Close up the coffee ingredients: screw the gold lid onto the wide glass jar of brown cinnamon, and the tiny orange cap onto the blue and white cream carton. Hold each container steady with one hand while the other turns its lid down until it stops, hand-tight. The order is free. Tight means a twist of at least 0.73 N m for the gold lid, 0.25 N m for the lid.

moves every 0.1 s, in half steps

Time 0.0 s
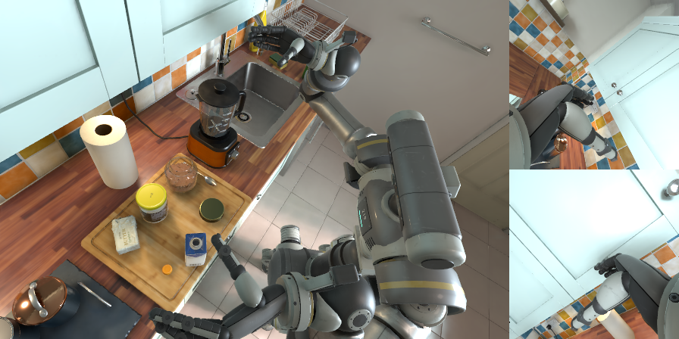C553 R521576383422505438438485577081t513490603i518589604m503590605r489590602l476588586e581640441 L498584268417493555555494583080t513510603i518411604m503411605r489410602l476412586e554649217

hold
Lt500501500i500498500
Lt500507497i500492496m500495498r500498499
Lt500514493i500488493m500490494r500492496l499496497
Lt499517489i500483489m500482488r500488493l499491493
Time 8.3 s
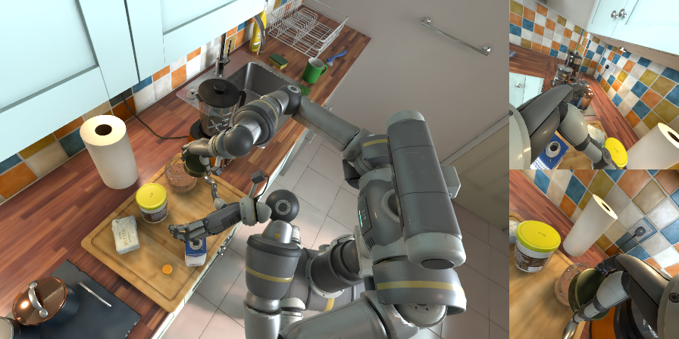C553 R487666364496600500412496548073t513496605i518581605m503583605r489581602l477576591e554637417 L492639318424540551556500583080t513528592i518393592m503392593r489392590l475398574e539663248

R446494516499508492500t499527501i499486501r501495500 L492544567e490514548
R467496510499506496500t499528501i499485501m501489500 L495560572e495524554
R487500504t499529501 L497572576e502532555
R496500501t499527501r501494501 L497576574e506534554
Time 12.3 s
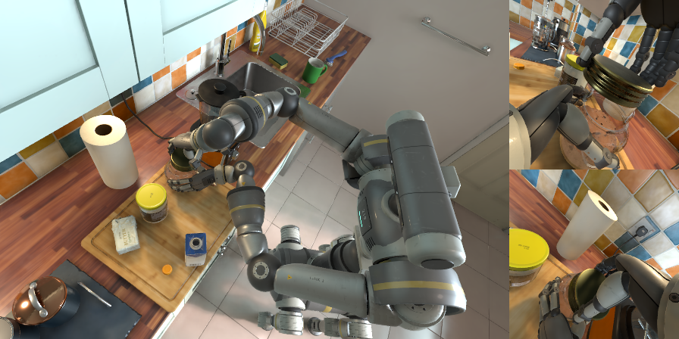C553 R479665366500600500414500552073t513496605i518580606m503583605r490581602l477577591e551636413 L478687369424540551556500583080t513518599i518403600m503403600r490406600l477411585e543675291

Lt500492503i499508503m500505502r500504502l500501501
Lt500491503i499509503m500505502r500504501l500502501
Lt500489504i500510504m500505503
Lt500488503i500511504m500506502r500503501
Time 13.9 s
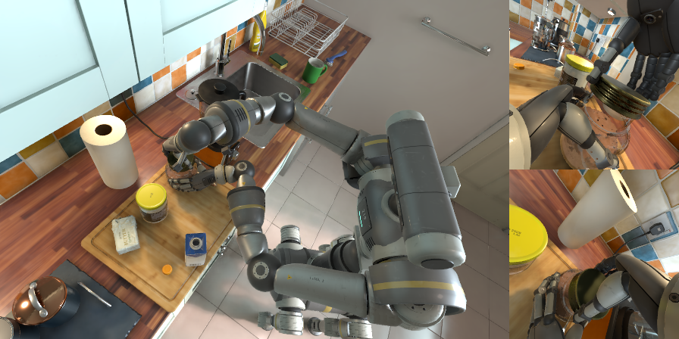C553 R475671369521597509416513552073t513497605i518581605m504583605r490582602l477577591e547635405 L478687369424540551556500583080t512518599i518406602m504407603r490409602l477413586e543675291

R508506501495500515500
R508506501495500517500t499526501m501487500 Li500501501r500501500
R506504501496502513500t500530501i498482501m500485500 Lt501496502i500502501
Rt500533500i498480500 Lt501493503i500504502m500502501
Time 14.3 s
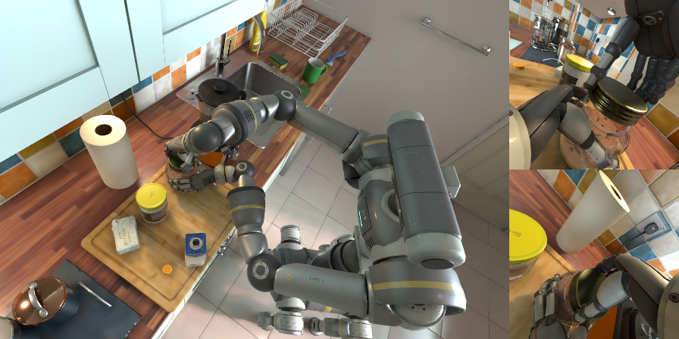C553 R476672369508600505414504552073t512498605i518581605m504584605r490582602l477577591e550637410 L478687369424540551556500583080t513518599i518406601m504407603r489409602l477413586e543675291

R502502498498500500500t500531500 Lt501495502i500502501m500501500
Ri498481500 Lt501497501
Rt500528501m501485500 Lt501499500r501500500
R504504499498500500500t500526501i498482501 Lt501500500
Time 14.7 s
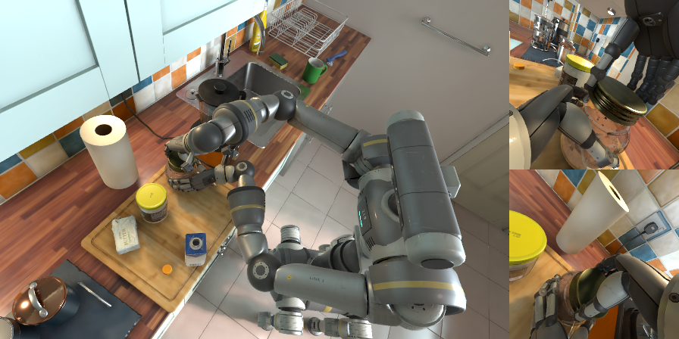C553 R476672369508600505414504551072t513498606i518581605m503584605r490582603l477577591e550637410 L478687369424540551556500583080t513517599i518405601m504406603r489409601l477413586e543675291

R502508500499500504500t500524501i498483501m501486500 Li500502501m500501501
R502508498t500523501i498484501m501487500r501495500 Lt501500500
R502506498t500522501
R502506498i497485501
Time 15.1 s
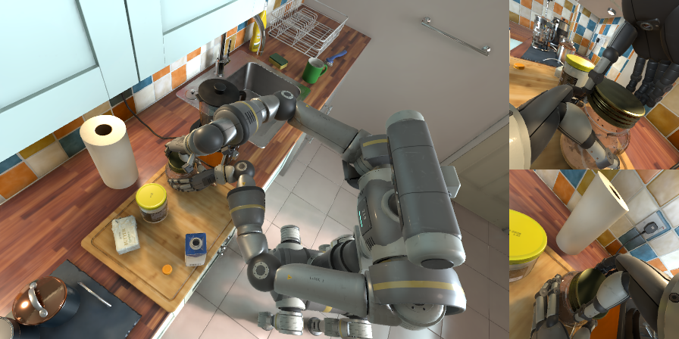C553 R476673369506600504414503551072t513498605i518581605m504584605r490582602l477577591e550638411 L478687369424540551556500583080t513519599i518406602m504407604r490409601l477413586e543675291

R502506500t500520501 Lt500499500
R502506500t500519502i498486501m500488500
R502506500t500517502i498487501
Rt499516502i498488501m501489501 Lt501500500
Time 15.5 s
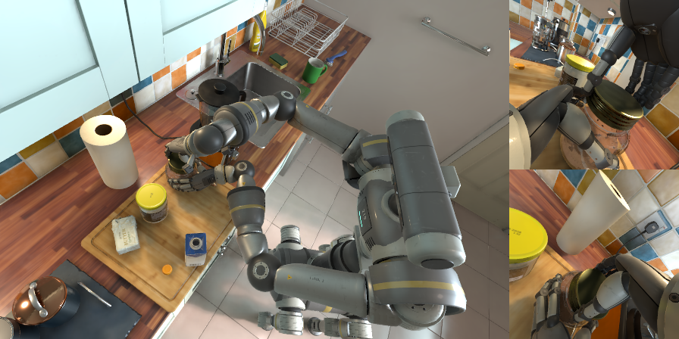C553 R476674369506600504414502551073t513497605i518581605m503583605r489582602l477577591e550638411 L478687369424540551556500583080t512518599i518406602m504407604r490409601l477413586e543675291

Rt499517502
Rt498519502i498487501
Rt498522502i498486501m501488500
R504502499498502500500t498525501i498484501r502495500
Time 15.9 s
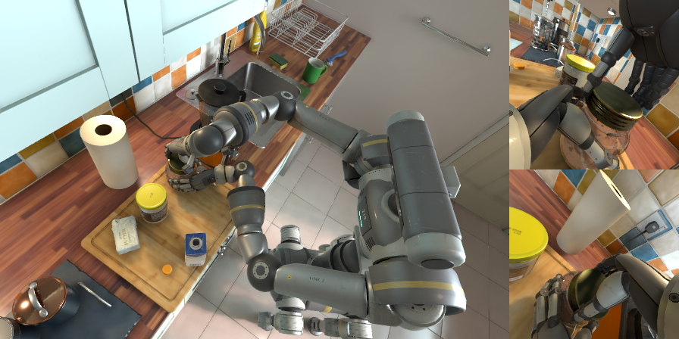C553 R476674369505600504414502551073t514497605i518581605m504583606r489582602l477577591e550639411 L478687369424540551556500583080t513519599i518406602m504407604r490409601l477413586e543675291

R502502500498512500500m501487500
R498502502500528498500t498525501r502494501 L498500502
R496502503500542498500t498524501 L496500503
R498502502500550500500t498523501i498485501 L497500505
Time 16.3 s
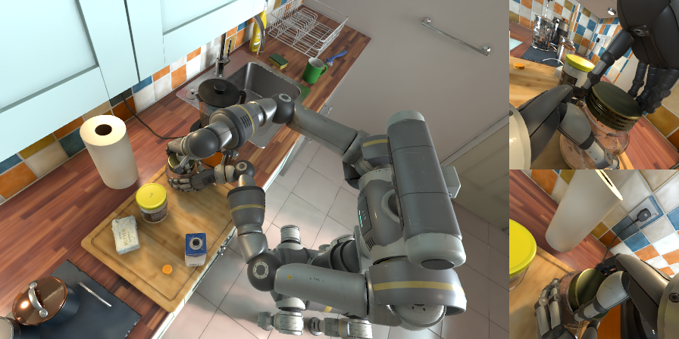C553 R476674369506600503428502569072t514497605i518581605m504583606r490582602l477577591e548638408 L478687370424540551556500583080t512519599i518406602m503407604r490409601l477413586e543675291

R498502502498552500500t498521501i498486501m500488500r501495500
R500502502498552498500e483486460
R500502502500552498500t497519502e485472460
R500502502500552500500t497518502i498487501m501489500e484468458
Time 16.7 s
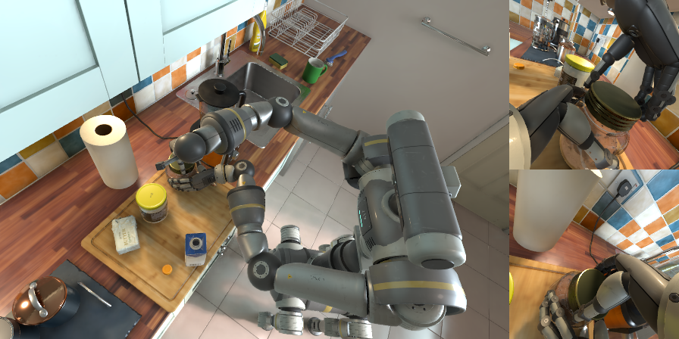C553 R475674370507600501458502591073t513497605i518581605m503583606r490581602l477577591e545635399 L478687370424540551556500583080t512519599i518405602m503407604r490408601l477413586e543675292

R500502502498554500500t497517502i498488501e486472458
R503502504498554498500t497519502e488474455
R502502502500552498500t498522502i498487501e488476453
R502502502500552500500r501495501e489480451
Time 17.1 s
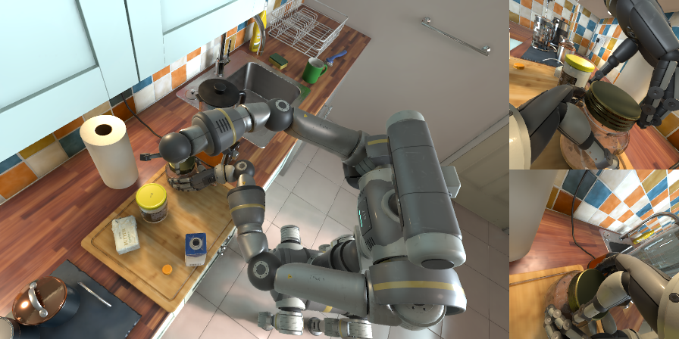C553 R475674371506600498495502600073t513496605i518581605m504583605r490581602l477577591e542630390 L478687370424540551556500583080t513519599i518405602m504407604r490408601l477413586e543675292

R502504502498552500500e491486451
R502502502498552500500t497522502e492490447
R504502501500552500500
R502504502500552500500t497519502i498488501m500491501r501497500l500501500
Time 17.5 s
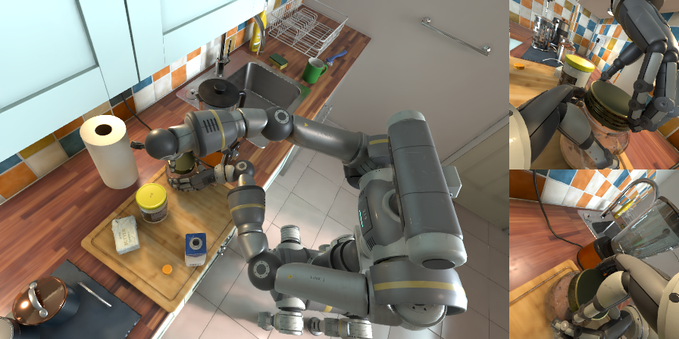C553 R475674372505600496532503595073t514496605i518580605m504583605r490581602l477577591e540628379 L478687370424540551556500583080t513519599i518405602m504407604r490408601l477413586e543675292

R502504500503538504500t499509502i499495501m500496501r500498500e495506460
R504504497510518508500t499500500i500501500m500501500r500501500
R504502497509504506500t499500500
Rt499500500i500501500m500501500r500501500
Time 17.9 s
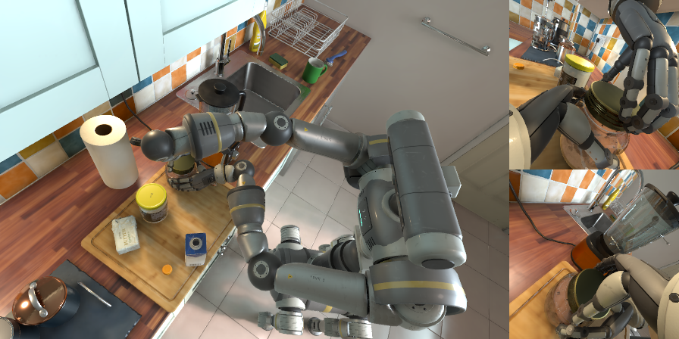C553 R475674372500600500544500590078t515493605i519582605m504584606r490582602l477577591e540628375 L478687370424540551556500583080t513519599i518405602m504407604r490408601l477413586e543675292

R504500497m500501500r500501500l500501500
Rt499500500i499501500m500502500r500502500l500502499
R504498497500476502500t498496498i499505500m500506500r500506500l500506498
R501500496500442502500t498491495i498511496m500508498r500510498l500507497
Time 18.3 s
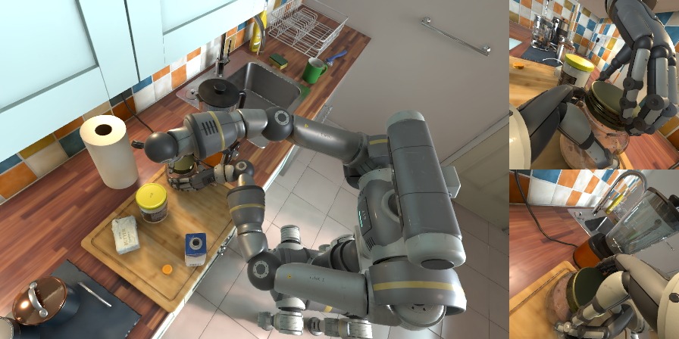C553 R476674371500600500532500595081t514492604i518587605m504588606r490586602l477579590e540627378 L478687370424540551556500583080t513519599i518405602m504407604r490408601l477413586e543675292

R502498498500420500500i498511496r500509498l500509495e519452574
R501500496500416500500t499495498i500506498l500510494
R501502496500416500500t500500501i501500500
R501502496500414498500t501501501i501497501l499506496
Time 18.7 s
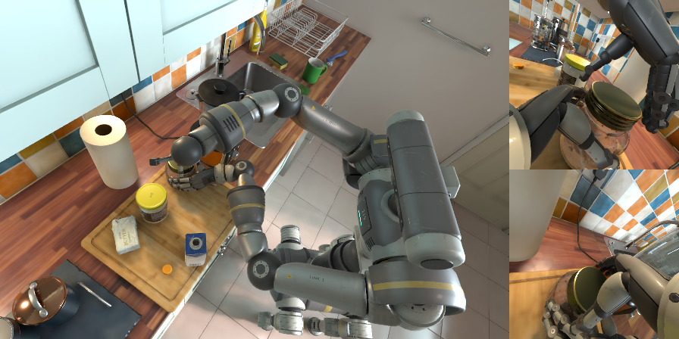C553 R476674370500600500471499596081t513485601i518594602m504593604r490593601l477587586e545618393 L478687370424540551556500583080t513519599i518406602m503407604r490408601l477413586e543675292

R502500498500414498500t500501501l499505497
R501500496498416500500l499505497
R502500498498416500500
R504500497500416500500t500502500i500499500m500499500r500499500l500499501
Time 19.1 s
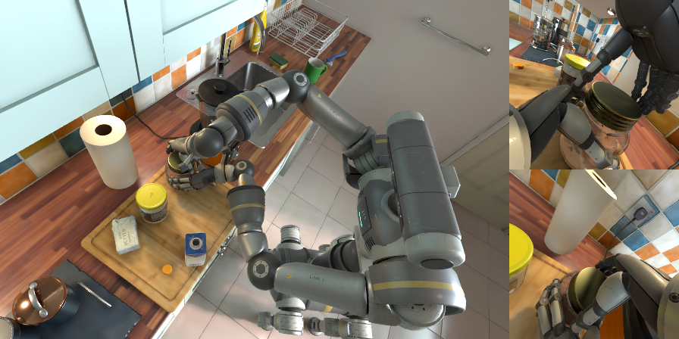C553 R476674370500600500420500560081t513486602i518592602m504593604r490593600l476592583e552616408 L478687370424540551556500583080t513519599i518406602m503407604r490409601l477413586e543675292

R504500497500416500500t500506502i500496502m500495501r500496502l500494504
R504500497500418500500t500507503i500493503m500492502r500492502
R502500500500440500500t500507502i500490502m500490501r500490501l500495503
Rt500503501i500496502m500497501r500496500l500496502
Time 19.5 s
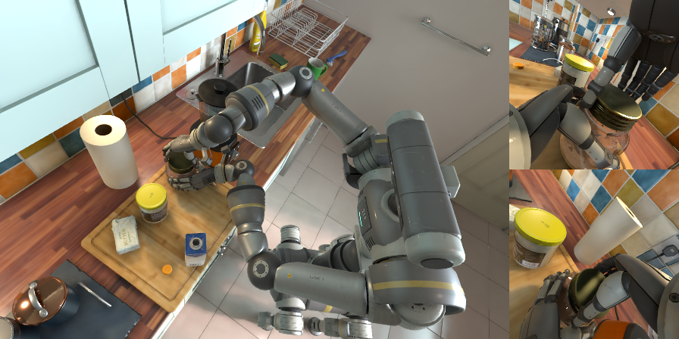C553 R477674370500600500401500515080t513492604i518585605m504586605r490584602l476585587e558619419 L478687370424540551556500583080t513519599i518406602m504407604r490409601l477413586e543675292

R500502500t500504500r500496500
Rt500503500l500498501
R500502500500522500500i499500500l500502499
R498502500500550498500t500510502i499494501m500496500l500501500
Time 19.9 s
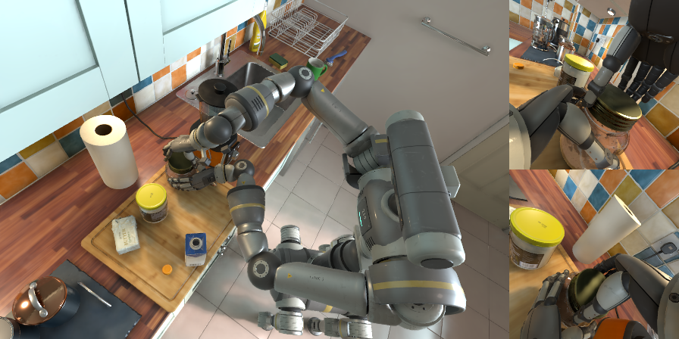C553 R477674370500600500403500525078t513496605i518587605m504586605r490584602l476584588e558619419 L478687370424540551556500583080t513519599i518406602m504407604r490409601l477413586e543675292

R498502500500568500500t501530501i499483503m500491500r500495501l500499501
R498502500500574500500t502549495i499473503m500485500r500493501
R498502502500574500500t502546495r500492501e469492443
R499502504500574500500t500543494i498474501m500483499l500498501
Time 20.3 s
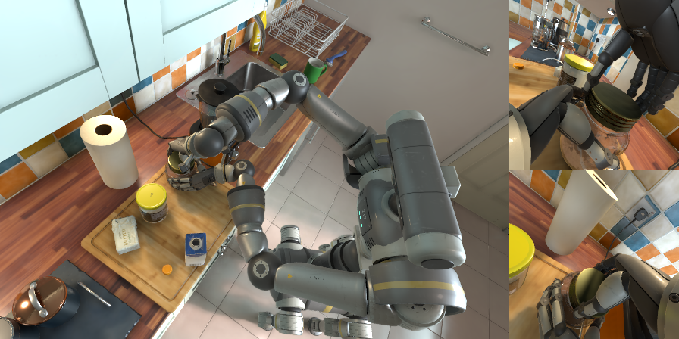C553 R476674370500600500429500570072t515501606i519584606m503586605r489584602l476582589e552617408 L478687370424540551556500583080t513519599i518406602m504407604r490409601l477413586e543675292

R501502504500574500500l500497501
R501504504500574498500t499544494
R499504504502574498500t498542495i498477502m502483500r501492501 Li499501500
R501504504502574498500t497539496i498478502m502484500
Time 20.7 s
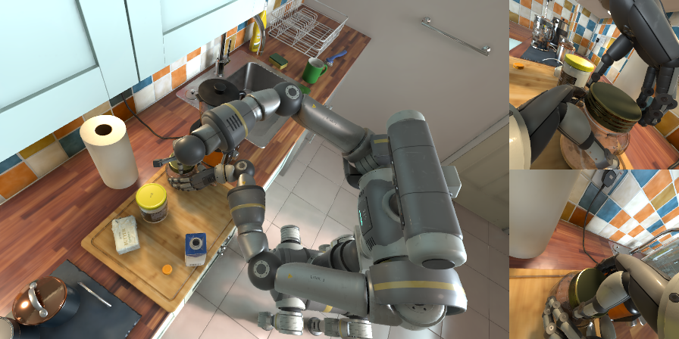C553 R476674370500600500469500595071t515501606i519583606m503585605r489583602l476579590e546619396 L478687370424540551556500583080t513519599i518406602m504407604r490409601l477413586e543675292

R503502504500574500500t496537496i498479502m502485500
R503504504500572500500t496537497i498479502r501493501
R503504504500572500500t496536497
R503504504500572500500t495535497i498480502 Lt500499501
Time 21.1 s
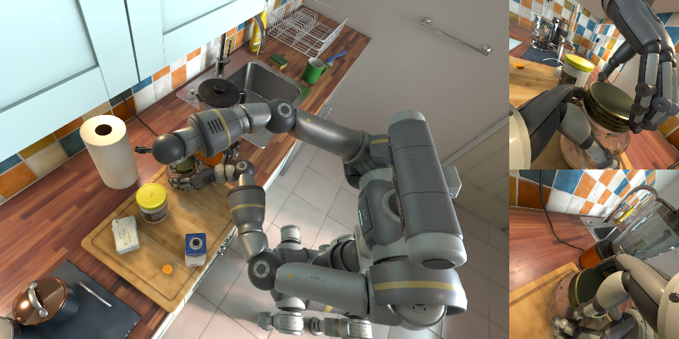C553 R476674371499600500528500596072t515500606i519583606m504585605r490583602l476579590e541624383 L478687370424540551556500583080t513519599i518406601m504407604r490409601l477413586e543675292

R504504501500552500500 Lt500498501
R504504499500524498500 Lt500498501
Rt495535498i498482502m500487500r501494501 Lt500498501
Rt495534498
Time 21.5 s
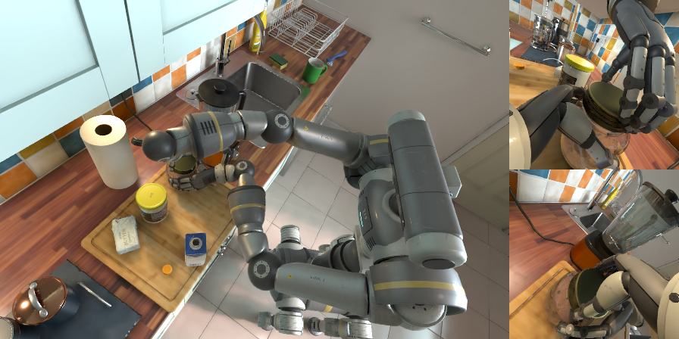C553 R476674372500600500545500589072t514499606i519583606m504584605r490583602l476579590e540627376 L478687370424540551556500583080t512519599i517405601m504407604r490409601l477413586e543675292

R500500500500500500500i498483502
Rr501495500 Lt501499500
Rm501488500
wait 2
R500502500t498517501i499492501m500494500r500497500 Lt499499501
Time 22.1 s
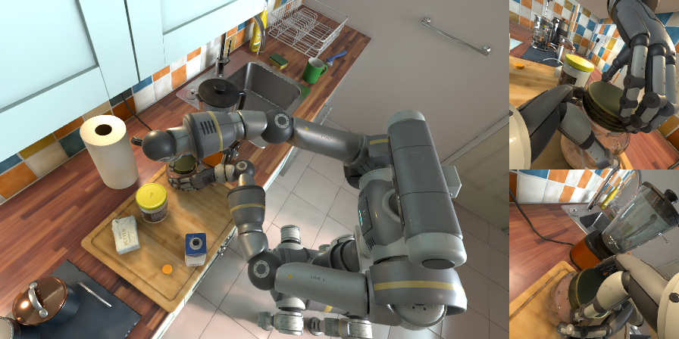C553 R476674372499600500545500589072t513499606i519582606m504584605r490583602l476579590e540627376 L478687370424540551556500583080t513519599i517405601m504407604r490409601l477413586e543675292

R500504500t501500500i500499500m499500500r500500501
R500506500t500499500i500501500m500501500r500501500l500501500 Lt499498501
Rr500501500
R500502500500498500500t498501500i499500500m500501500r500501500l500502500 Lt500499500
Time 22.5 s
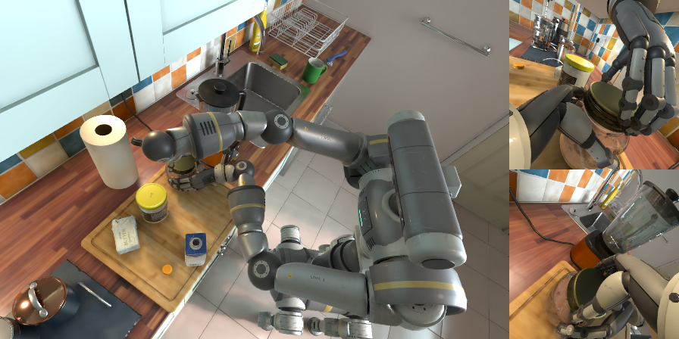C553 R476675372500600500545500589077t515495605i520585606m504585605r490584602l476581590e540628376 L478687370424540551556500583080t512519599i517405601m503407604r490408601l477413586e543675292

Rt498501500i499500500m500502500r500502500 Lm500501500
Rt498498500i499504499m500505500r500506500l500504498
Rt497492497i499509496m500507498r500509498l500507497
Rt497491496i498509496r499507498
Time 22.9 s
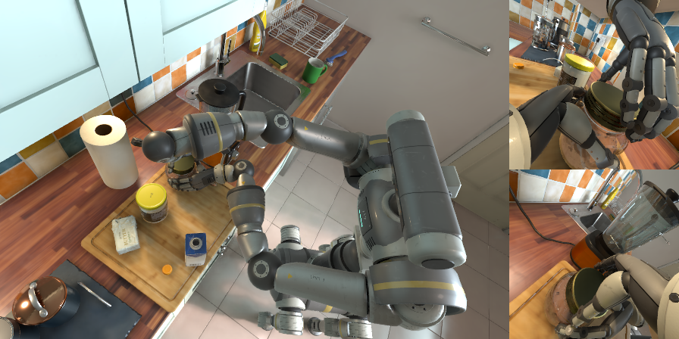C553 R476675372500600500545500589081t513490603i519590604m504591604r490591602l476584588e540627376 L478687370424540551556500583080t513519599i517405601m503406603r490408601l477413586e543675292

Rt497492496i499504498l500507496
Rt500497499i499502499
Rt501500500l500504497 Lr499500500
hold
Rl500502498
Rl499503498
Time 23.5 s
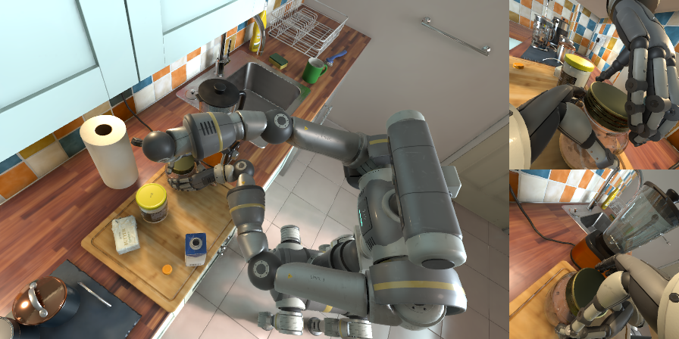C553 R476675372500600500544500590081t513485601i517590604m504593603r489593600l477589585e540627376 L478687370424540551556500583080t513519599i517405601m503406603r489408601l477413586e543675292

Rl499503498
Rl499503498
hold
hold
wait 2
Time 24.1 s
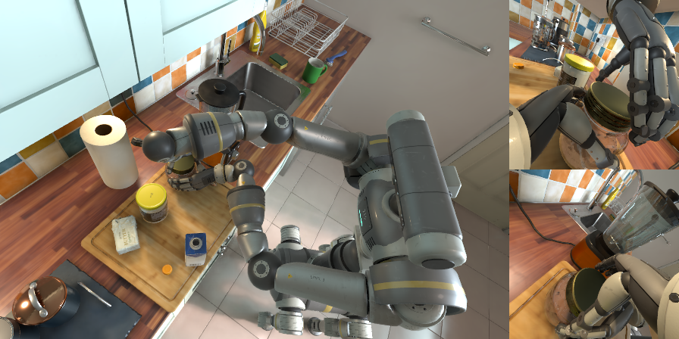C553 R476675372500600500544500590081t513486602i517590604m504593603r489593600l476591584e540627376 L478687370424540551556500583080t513519599i517405601m503406603r489408601l477413586e543675292

hold
hold
R500500502
R498500502500484500500
R498500500500456500500
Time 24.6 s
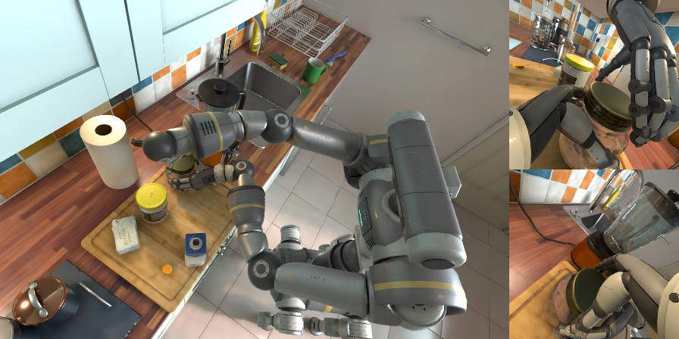C553 R476675372500600500540500591081t513486601i517591604m504593603r489593600l476591584e540627377 L478687370424540551556500583080t513519599i517405601m503406603r489408601l477413586e543675292

R500498498500436500500
R502500498500430500500
R500500498500430500500
R500500498500430498500
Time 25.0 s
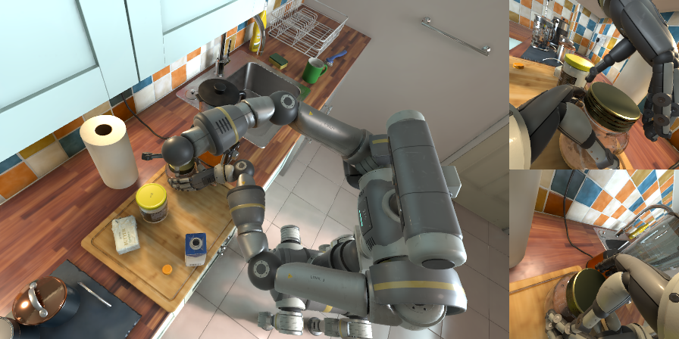C553 R475675371499600500499500600081t513486601i517591603m504593603r489593600l476591584e544621390 L478687370424540551556500583080t513519599i517405601m503406603r489408601l477413586e543675292

R502500498500432498500
R502500498498432500500
R502502498498430500500
R502500498500430500500
